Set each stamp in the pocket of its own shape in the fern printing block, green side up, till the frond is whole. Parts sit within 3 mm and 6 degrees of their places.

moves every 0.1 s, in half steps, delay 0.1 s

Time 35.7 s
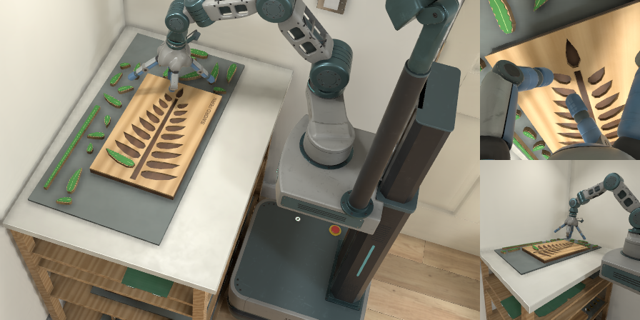C554 R472850578491600497516499401029t500476657i624500638m500524657r376500638e541755564

R551522605502472501500
R542530589502476501500
R529526564502484501500
R517516538502490501500
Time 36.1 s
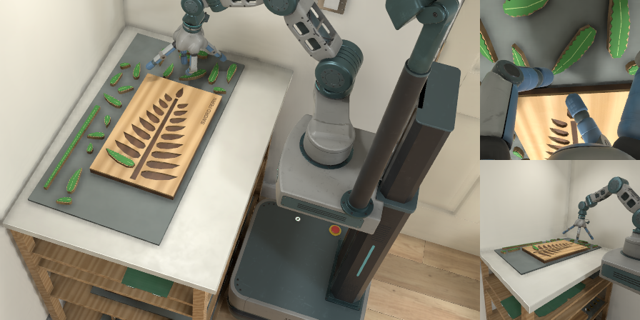C554 R482855599491599496534500406029t500476657i624500638m500524657r376500638e547758575

hold
R501502503500500500500
hold
hold
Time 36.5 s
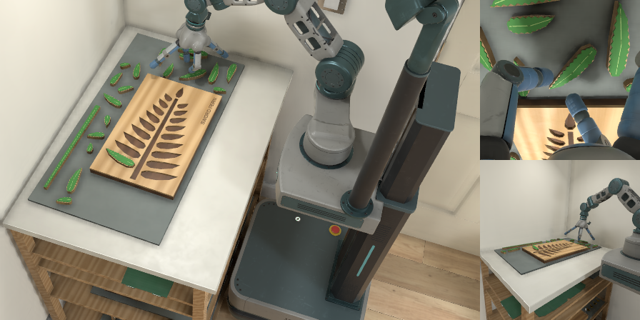C554 R483856602490599496537500407029t500476657i624500638m500524657r376500638e547759577

R504518493500494500500
R508536486500486500500
R506544490
R502540497
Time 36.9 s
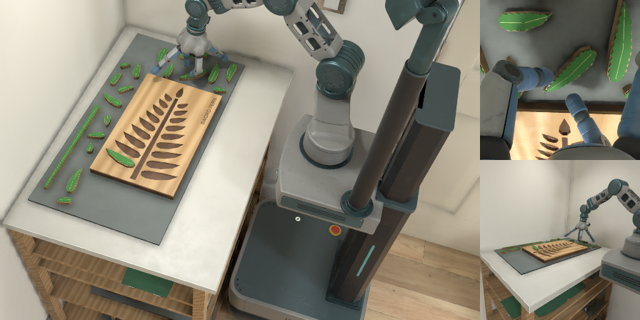C554 R484861601491599495542500409029t500476657i624500638m500524657r376500638e547760577

R500530500
R500518500
R500508500
R500502500
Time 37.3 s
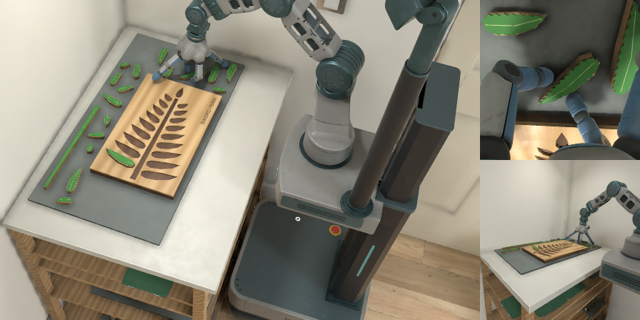C554 R484867600491599495543500410029t500476657i624500638m500524657r376500638e545762578

hold
Rt500505500m500495500
hold
Rt500505500m500495500
Rt500505500m500495500
